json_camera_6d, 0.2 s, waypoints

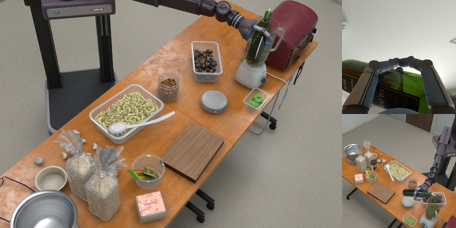R 417 -302 1704, 77 59 -24, 50 -80 -33, 4, tips 0 -4 144, 6 4 139, -17 11 141. Camera 2198, 6 -65 -75
{"arm": {"position": [0.417, -0.302, 1.704], "rotation": [0.391, -0.133, 0.911, 0.503, -0.798, -0.333], "gripper": 0.004, "thumb": [0.000, -0.004, 0.144], "index": [0.006, 0.004, 0.139], "middle": [-0.017, 0.011, 0.141]}}

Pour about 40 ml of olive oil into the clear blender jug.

{"arm": {"position": [0.420, -0.315, 1.691], "rotation": [0.321, 0.089, 0.943, 0.550, -0.828, -0.109], "gripper": 0.008, "thumb": [0.000, 0.016, 0.129], "index": [-0.010, -0.006, 0.128], "middle": [0.007, -0.004, 0.129]}}
